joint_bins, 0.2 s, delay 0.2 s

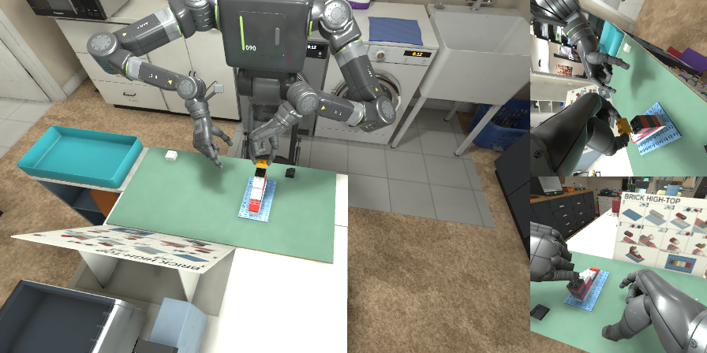R joints 77 51 -95 129 35 -55 109, 406 -66 127, 0 53 -85, 100 -6 -4, 55, tips 15 -1 124, 15 94 125, 6 44 74, -10 40 66, -21 39 60. L joints 43 35 -46 123 52 -73 -32, 432 62 148, 51 4 -86, -7 100 0, 15, tips 16 -27 124, 15 -68 125, 6 -45 63, -10 -43 56, -22 -42 51. Torso joints 381. Base. Camera 930 170 781, -57 -11 -81, -18 98 -1

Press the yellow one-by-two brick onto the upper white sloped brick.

128 128 128 128 128 128 128 145 128 128 128 128 128 128 128 128 128 128 128 128 128 128 128 127 126 127 121 129 132 122 1 128 128 128 128 128 128 128 128 128 128 128 128 128 128 128 128 128 128 128
